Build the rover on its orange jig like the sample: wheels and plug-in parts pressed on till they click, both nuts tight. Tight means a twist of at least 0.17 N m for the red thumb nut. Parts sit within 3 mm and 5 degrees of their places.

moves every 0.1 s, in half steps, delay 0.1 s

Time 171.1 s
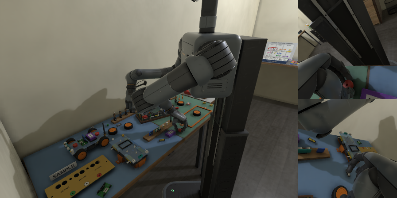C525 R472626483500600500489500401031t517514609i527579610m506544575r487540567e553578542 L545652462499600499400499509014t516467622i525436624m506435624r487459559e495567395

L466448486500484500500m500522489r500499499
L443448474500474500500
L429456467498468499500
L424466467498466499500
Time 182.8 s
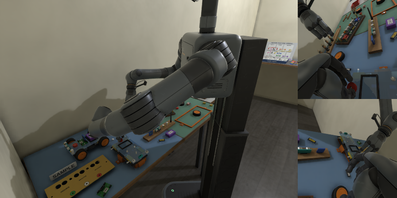C525 R472625483500600500489500401031t517514609i527579610m506544575r487540567e553578542 L459636425501600499488499401014t517469624i525438625m506439624r487460567e497549339

L500512500500612500500m500498502
L500510500498622499500
L500510500499622502500t499499500m500495503
L503510499499622502500m500493504
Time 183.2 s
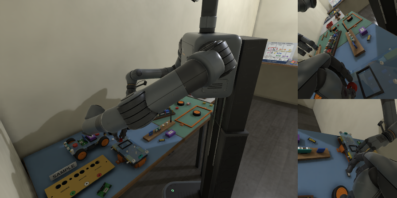C525 R472625483500600500489500401031t517514609i527579610m506544575r487540567e553578542 L458636426501600500431500427013t517469624i525438625m506442622r487460567e490553353

L503510499497622501500m500492504
R498500499 L503510499497622501500m500491505
L500510500499622502500m500490505
L500510500499622502500i500501499m500489505
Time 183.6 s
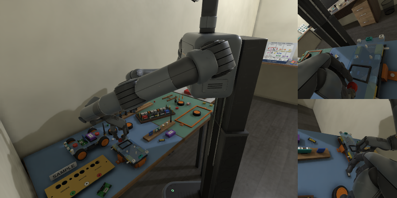C525 R472625483500600500489500401031t517514609i527579610m506544575r487540567e553578542 L458636426500600500400500506012t517469624i525437625m506442622r487460567e485550375

L502510501497622501500m500488506
L502510501497624501500m500488506
L503510499499624502500i500502500m500487506
L501508498500606500500m500486506
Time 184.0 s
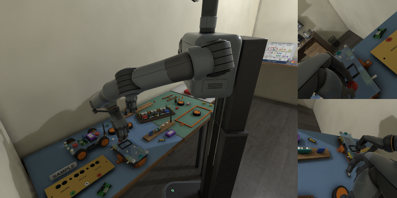C525 R473625483500600500489500401031t517514609i527579610m506544575r487540567e553578542 L458636426500600500441500581012t517468624i525437624m506441623r487460567e483543387

L499494497498524499500m500486506
L499482497498436499500
L498484496500394500500m500499500
L498492496500384500500i500499500m500508497
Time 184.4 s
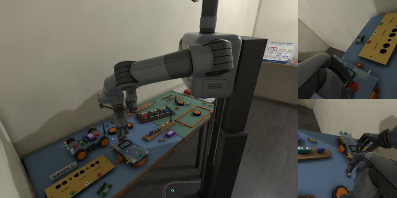C525 R472626483500600500489500401031t517514609i527579610m506544575r487540567e553578542 L459634426500600500457500590018t517468624i525439625m506428629r487460567e482540387

L499498497500382500500m500509496
L501500498500384500500
L499500497500384500500
L499500497502382501500
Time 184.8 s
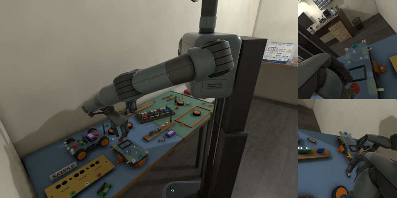C525 R472625483500600500489500401031t517514609i527579610m506544575r487540567e553578542 L458633426500600499403500526014t517468624i525438625m506437625r487460567e484547378

L499500497502382501500e522508396
L501500498502384501500
L503498499502384501500
L504500500502382501500
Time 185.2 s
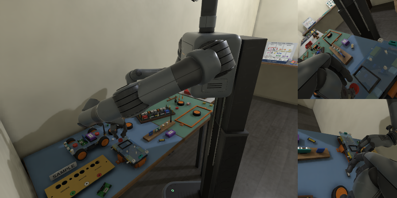C525 R472625483500600500489500401031t517514609i527579610m506544575r487540567e553578542 L458633425500600499418499442014t517468624i525438625m506437625r487460567e488550358

L503514502503382502500
L503526502503400502500
L502520501502480501500
L501508503502568501500
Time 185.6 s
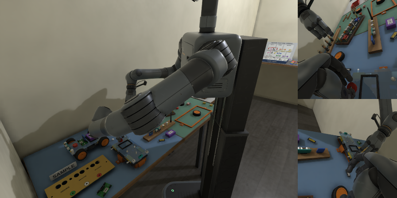C525 R472625483500600500489500401031t517514609i527579610m506544575r487540567e553578542 L459636425501600499488499401014t517468624i525438625m506437625r487460567e497550339

R498502503 L500508504500612500500
L500506504499622502500
L501504503499622502500m500501500
L501504503500622500500i500501500
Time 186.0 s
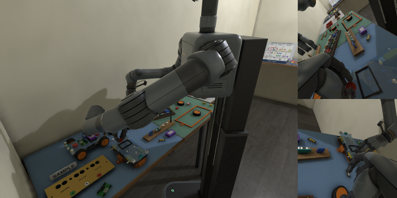C525 R472626483500600500489500401031t517514609i527579610m506544575r487540567e553578542 L458637425500600499432500427016t517469624i525437625m506437624r487460567e491553353

L501506503500624500500
R500500500 L501506506500624500500
L501504506499622502500
L502504504497622501500i500502500
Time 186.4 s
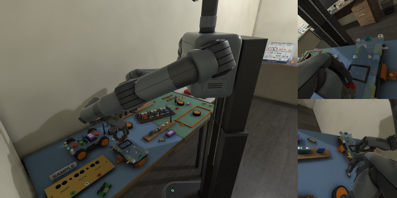C525 R472625483500600500489500401031t517514609i527579610m506544575r487540567e553578542 L458637425500600500400500506016t518470624i525437625m506438624r487460567e485551375

L502504504497622501500
L502504504498624499500t498498499
L502504504500624500500t498497499
L503504502500614500500i500503499
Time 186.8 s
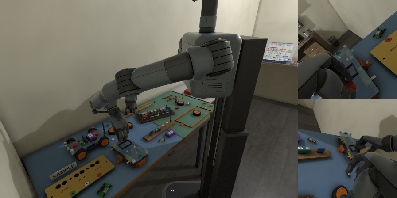C525 R472626483500600500489500401031t517514609i527579610m506544575r487540567e553578542 L458637426500600500441500581016t518470624i525436625m506438624r487460567e483544387

L503504502498574499500i500504499
hold
Li500504499m500501500
L502504501t499497500
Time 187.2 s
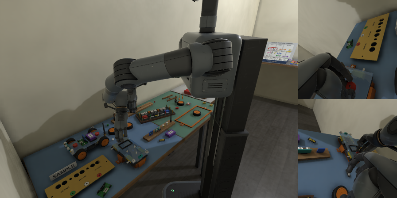C525 R473625483500600500489500401031t517514609i527579610m506544575r487540567e553578542 L458637426500600500490500600016t516469623i525437625m506438625r487460567e482537388

L502502501500496500500
L502488501500456500500i500504499
L500476500501410498500t500496499
L498480499501388498500t501498499
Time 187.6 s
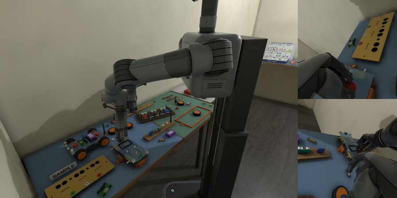C525 R472626483500600500489500401031t517514609i527579610m506544575r487540567e553578542 L459636426500600500477500597013t516468624i525439624m506438625r487460567e482538388

L497492498500384500500t501501500i500498500
L498498496500382500500
L499500497500382500500t500502501i500498501m500499500
L502500497500384500500
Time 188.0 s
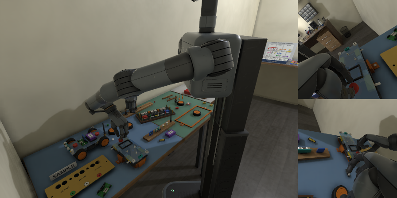C525 R472626483500600500489500401031t517514609i527579610m506544575r487540567e553578542 L458633426500600500411500546012t517467623i525439624m506438625r487460567e483546381

L501500498500384500500e514510410
L501498498502382501500
L501498498502382501500
L503498499502382501500
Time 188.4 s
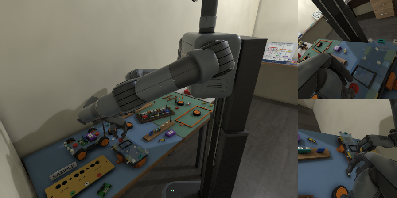C525 R472626483500600500489500401031t517514609i527579610m506544575r487540567e553578542 L458633426500600499408500461014t516468624i525438625m506438625r487460567e486549363

L503502499502384501500
L504514500503384502500
R500500500 L503526502503400502500
L503522502502480501500
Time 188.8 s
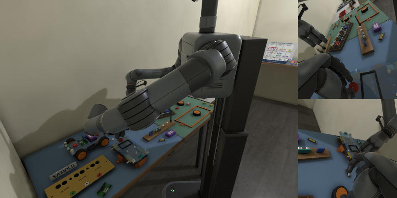C525 R472625483500600500489500401031t517514609i527579610m506544575r487540567e553578542 L458635425501600498471499404014t516468624i525438625m506438625r487460567e495549342

L502512501502568501500m500499501
L502512501500612500500
L500510500500622500500
L501510498497622501500m500496503
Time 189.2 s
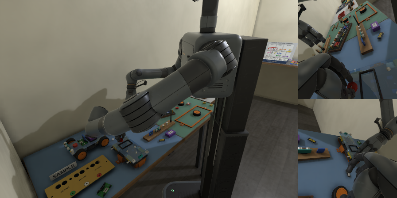C525 R472625483500600500489500401031t517514609i527579610m506544575r487540567e553578542 L458636426500600500449501414013t516469624i525438625m506441623r487460567e493552348

L504510498496622502500t500500499i500500499m500495503
L502510497498624503500m500494504
L500510496499624502500t501500499m500493504
L499510497497622501500m500492505
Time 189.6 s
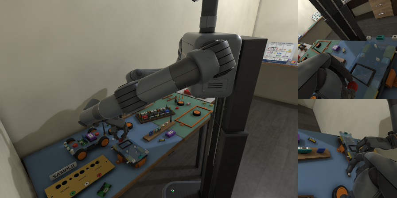C525 R473626483500600500489500401031t517514609i527579610m506544575r487540567e553578542 L458636426500600501401500484013t517469623i525437624m506442622r487460567e485551370

L499510497496622502500
L499510497496622502500i500501500m500490505
L498512496497624501500t500500501
L498512496499624502500i500502500m500489505
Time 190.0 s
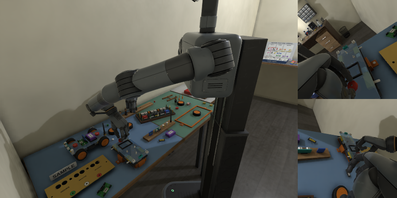C525 R473625483500600500489500401031t517514609i527579610m506544575r487540567e553578542 L459636427500600500425500566013t517469623i525437624m506442623r487460567e483545385

L498510496499606502500m500489505
L496496495499524502500i500503500m500488506
L493482496500438500500
L495484497500394500500i500501500m500497501
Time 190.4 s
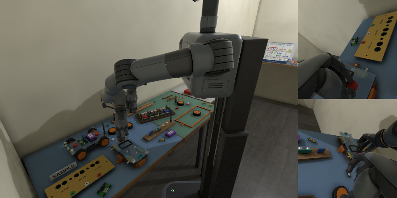C525 R473625483500600500489500401031t517514609i527579610m506544575r487540567e553578542 L459635426500600500474500596016t517469624i525438625m506435626r487460567e482538387

L497492498500384500500i500499500m500506497
L501498498500382500500m500508496
L503498499500384500500
L501500498501384498500
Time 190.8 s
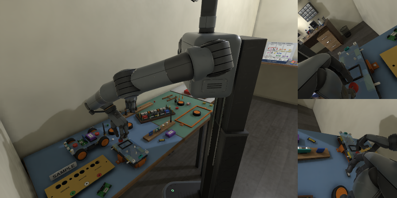C525 R472626483500600500489500401031t517514609i527579610m506544575r487540567e553578542 L458633426500600500411500546015t517469624i525438625m506436626r487460567e483546381

R500500500 L499500497501384498500e514512410
L499500497502382501500
L503498499502382501500
L504498498502382501500
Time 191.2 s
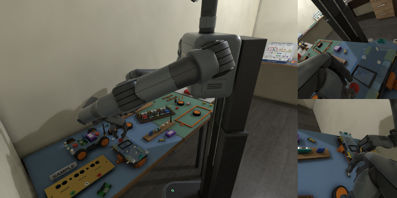C525 R472626483500600500489500401031t517514609i527579610m506544575r487540567e553578542 L458634426500600499408500461014t517469624i525438625m506438625r487460567e486549363

L503500499502384501500
L503514502502384501500
L505526503502398501500
L503522502502480501500
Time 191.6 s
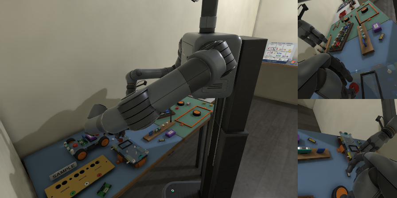C525 R472625483500600500489500401031t517514609i527579610m506544575r487540567e553578542 L458635425501600499471499404014t517469624i525438625m506438625r487460567e494549342

L501508503501568503500
L501508503501612503500
L499506502500622500500t499499499
L499506502500624500500
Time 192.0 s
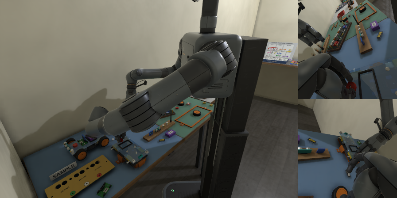C525 R473625483500600500489500401031t517514609i527579610m506544575r487540567e553578542 L459637425500600500449500414015t518469624i525437625m506438625r487460567e493552348

L499506502500624500500
L499506502499622502500t498499500
L501506503499622502500i500502500
L501506503499622502500
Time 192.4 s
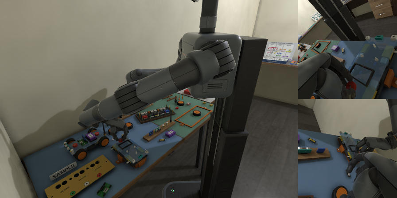C525 R473625483500600500489500401031t517514609i527579610m506544575r487540567e553578542 L458637426500600501401501484016t518469623i525437625m506438625r487460567e485551371

L499506502499622502500t498498500
L499506502497624501500i500503499
L499506502497624501500
L499506502499624502500
